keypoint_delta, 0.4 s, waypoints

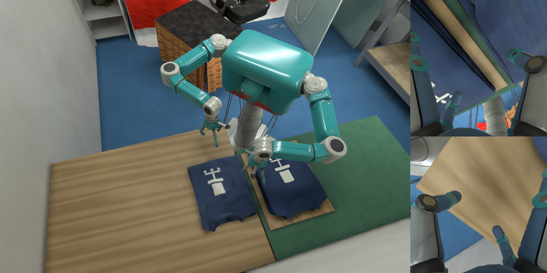R 33 1045 639, -1 100 -2, -96 -1 -29, 66, tips 0 -40 123, 96 0 108, 0 40 123, -96 0 108. L 235 1030 427, 1 100 1, -92 1 -39, 85, tips 0 52 123, 95 0 110, 0 -46 123, -95 0 110. Base. Camera 1132, 0 86 50, 100 0 0

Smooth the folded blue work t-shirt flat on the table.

R528500455494500504502500508t500500500i500500500m500500500r500500500 L488504460513498508483500486t500491500i502500497m500508499r497500497 B500500500
